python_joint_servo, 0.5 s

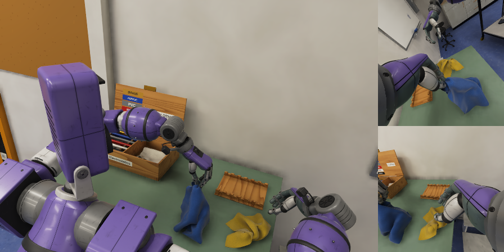R joints 138 99 -86 81 128 -77 0, 425 -486 189, 3 66 -75, 100 -5 0, 30, tips 15 25 124, 21 69 125, 4 69 125, -12 69 121. L joints 142 1 -88 85 105 -55 6, 431 -229 183, 1 -3 -100, -16 99 -4, 0, tips 15 -40 125, 21 -53 125, 4 -51 127, -12 -47 122. Torso joints 331. Base. Camera -280 -447 787, 83 32 -46, 39 -92 6
right.servo_j([2.403, 1.728, -1.509, 1.418, 2.243, -1.338, 0.005])
right.gripper.move(0.030)
right.move_thumb(0.015, 0.025, 0.124)
right.move_index(0.021, 0.069, 0.125)
right.move_middle(0.004, 0.069, 0.125)
right.move_ring(-0.012, 0.069, 0.121)
left.servo_j([2.472, 0.011, -1.532, 1.489, 1.826, -0.958, 0.102])
left.gripper.move(0.000)
left.move_thumb(0.015, -0.040, 0.125)
left.move_index(0.021, -0.053, 0.125)
left.move_middle(0.004, -0.051, 0.127)
left.move_ring(-0.012, -0.047, 0.122)
torso.move(0.331)
base.move(0.000, 0.000, 0.000)

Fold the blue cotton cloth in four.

right.servo_j([2.397, 1.767, -1.500, 1.549, 2.240, -1.254, 0.128])
right.gripper.move(0.029)
left.servo_j([2.627, 0.114, -1.533, 1.595, 1.798, -0.985, 0.401])
left.move_thumb(0.016, -0.052, 0.120)
left.move_index(0.020, -0.047, 0.123)
left.move_middle(0.004, -0.046, 0.123)
left.move_ring(-0.012, -0.048, 0.122)
torso.move(0.332)
